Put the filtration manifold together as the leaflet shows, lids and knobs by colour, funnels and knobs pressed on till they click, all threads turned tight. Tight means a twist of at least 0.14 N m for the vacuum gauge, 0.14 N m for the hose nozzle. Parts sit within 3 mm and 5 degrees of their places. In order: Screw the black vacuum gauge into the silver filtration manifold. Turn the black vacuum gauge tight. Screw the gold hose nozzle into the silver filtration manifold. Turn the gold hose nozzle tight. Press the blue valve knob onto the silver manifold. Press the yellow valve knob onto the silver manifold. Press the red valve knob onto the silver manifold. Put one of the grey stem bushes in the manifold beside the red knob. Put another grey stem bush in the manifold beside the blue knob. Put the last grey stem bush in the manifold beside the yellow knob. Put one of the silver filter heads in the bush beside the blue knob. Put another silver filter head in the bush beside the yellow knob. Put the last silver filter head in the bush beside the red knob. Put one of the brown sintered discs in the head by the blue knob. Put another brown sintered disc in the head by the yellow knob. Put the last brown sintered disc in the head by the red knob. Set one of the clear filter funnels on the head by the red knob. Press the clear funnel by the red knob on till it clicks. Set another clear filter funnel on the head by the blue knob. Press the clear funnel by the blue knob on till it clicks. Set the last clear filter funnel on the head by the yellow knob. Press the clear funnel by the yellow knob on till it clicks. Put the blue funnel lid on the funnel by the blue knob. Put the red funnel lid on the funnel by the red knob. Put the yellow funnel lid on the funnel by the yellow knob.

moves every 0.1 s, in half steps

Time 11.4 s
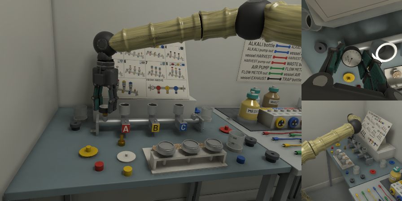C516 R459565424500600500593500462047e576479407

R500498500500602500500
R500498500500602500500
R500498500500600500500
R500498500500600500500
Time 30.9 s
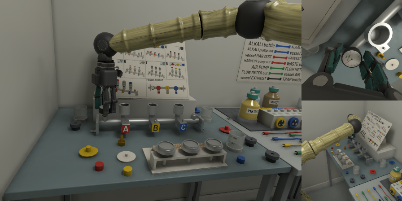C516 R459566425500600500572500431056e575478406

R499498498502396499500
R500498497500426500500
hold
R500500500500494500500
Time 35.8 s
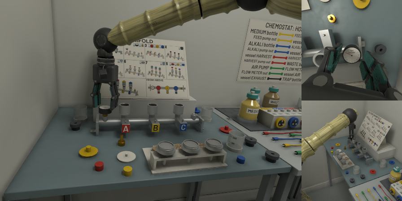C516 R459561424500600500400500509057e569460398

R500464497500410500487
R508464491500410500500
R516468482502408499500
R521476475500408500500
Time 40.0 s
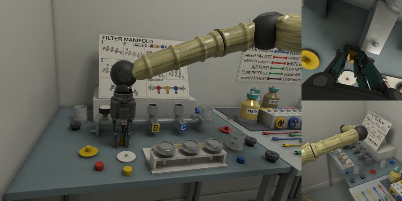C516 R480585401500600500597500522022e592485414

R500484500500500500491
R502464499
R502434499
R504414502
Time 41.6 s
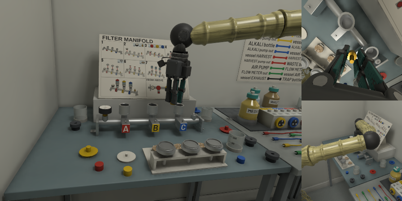C516 R528552431499600500567501574022e647473416

R588502555502466499500
R587504554500468497500
R579518550500468497500
R565534540500470500500
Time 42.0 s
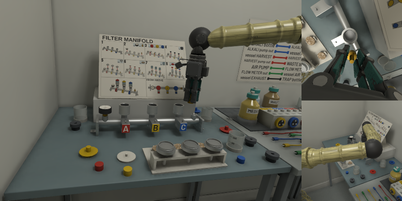C516 R547554443500600500546500589022e663477413

R537548524500480500500
R511546507
R499528498
hold
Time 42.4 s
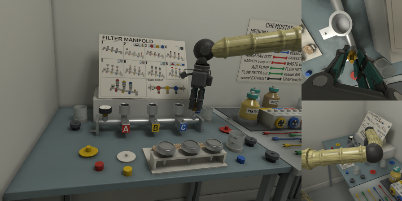C516 R552563446500600500538500592022e666481413

hold
hold
R497500500
R497502503
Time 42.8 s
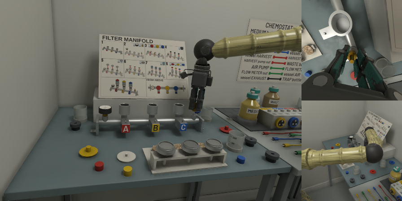C516 R552563446500600500538500592022e666481413

R497504505
R498508504
R498510501
R499510498
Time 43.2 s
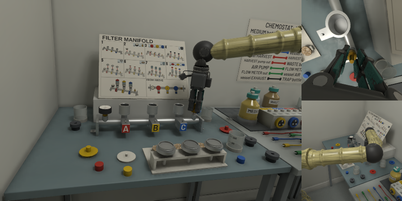C516 R552565447500600500538500592022e665482413

R499510498
R499510498
R500510500
R499508498
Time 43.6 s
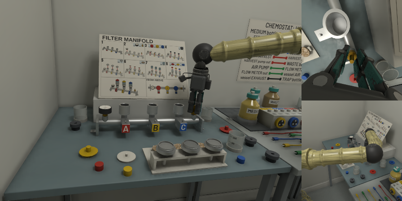C516 R552567447500600500538500592022e665482413

R499498498
hold
hold
hold
hold
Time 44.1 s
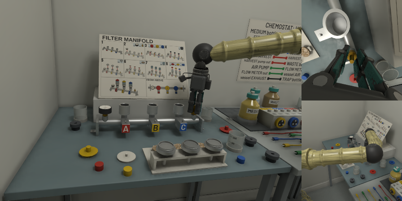C516 R552567447500600500538500592022e665482413

hold
R499498498500542500500
R499498498500586500500
R499498498500600500500
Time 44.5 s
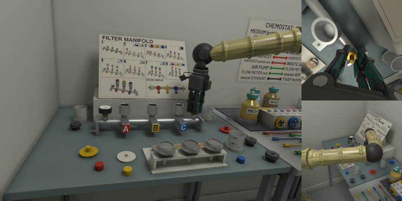C516 R552567447500600500572500569022e665481413

R499498498500600500500
R499498498500600500500e500498500
R499498498500602500500
R499498498500602500500
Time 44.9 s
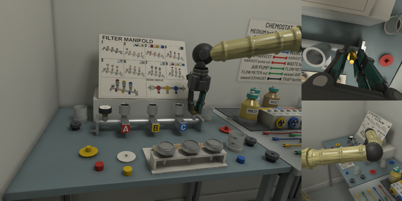C516 R552567447500600500600500500022e664480413

R499498498500600500500
R499498498500600500500
R499498498500602500500e502496499
R499498498501602502500
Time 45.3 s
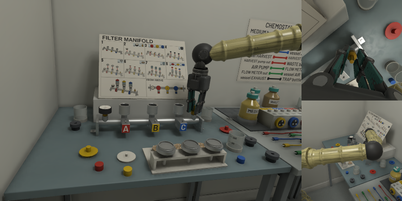C516 R552567447500600500572500430022e664478413

R499498498501600502500
R499498498500600500500
R499498498501602502500
R499498498501602502500
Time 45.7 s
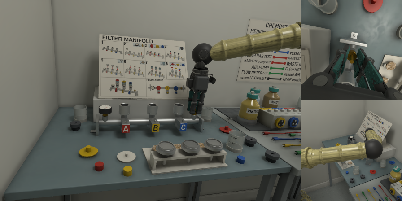C516 R552567447500600500503500400022e663476413

R499498498500600500500e502496499
R499498498500600500500
R499498498501602502500
R499498498501600502500
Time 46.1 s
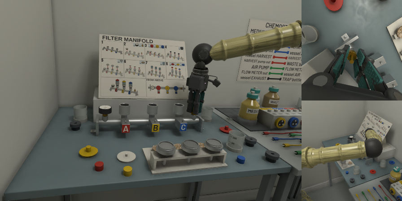C516 R552567447500600500433500426022e662474413

R499498498500600500500
R499498498500602500500e499492498
R499498498500602500500
R499498498498600501500
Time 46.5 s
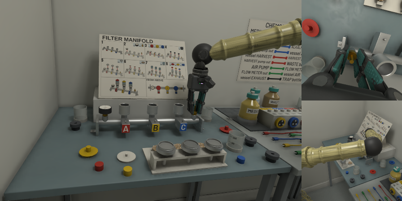C516 R552567447501600500400501493022e661472413

R497498497501600502500
R497498497500600500500
R499496498498602501500e499492498
R499496498501602502500
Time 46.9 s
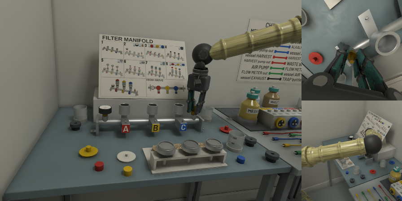C516 R552567447500600500423500564022e660469412

R497496497501600502500
R497496497501600502500
R497496497501580502500
R497496497501546502500e500500500
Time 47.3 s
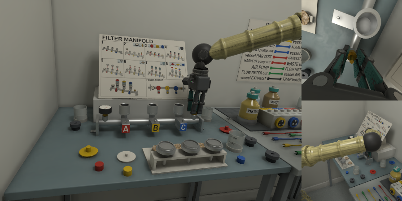C516 R552567447501600500477500597022e659466412

R497496497501524502500
R499496498501518502500
R497496497500518500500
R497496497500518500500
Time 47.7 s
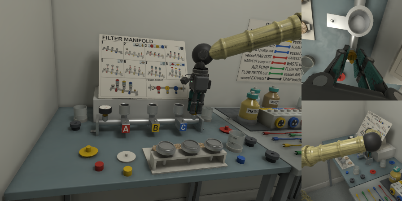C516 R552567447501600500492500600022e659466412

R497496497501518502500
R497496497501518502500
R499496498500518500500
R496498495498518501500e492482496
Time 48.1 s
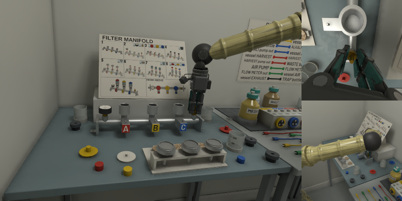C516 R552567447501600500506500600022e659465412

R494500492498516501500e460430486
R494500492500518500500e425380471
R495498494500522500500e401362457
R496498495499526498500e394378452
